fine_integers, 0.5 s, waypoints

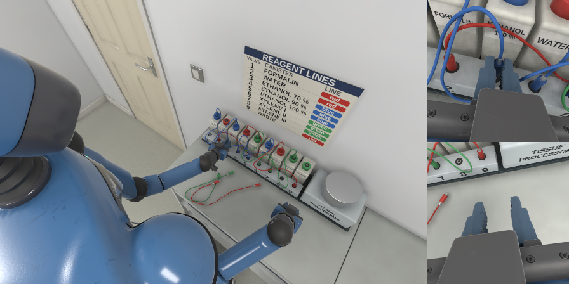R 467 -330 205, 67 0 -74, 0 -100 0, 34. L 635 100 91, 91 8 -41, 9 -100 0, 11. Base. Camera 106 -301 1065, 41 39 -82, 62 -78 -6
46717,-32983,20522,29298,-17,11261,3425,63525,10019,9124,-25993,-1162,-16737,1140,0,0,0

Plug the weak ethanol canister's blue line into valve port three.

46703,-32906,20479,29298,-17,11262,3425,63525,10019,6524,-26274,-1190,-16313,28,15,-4,2
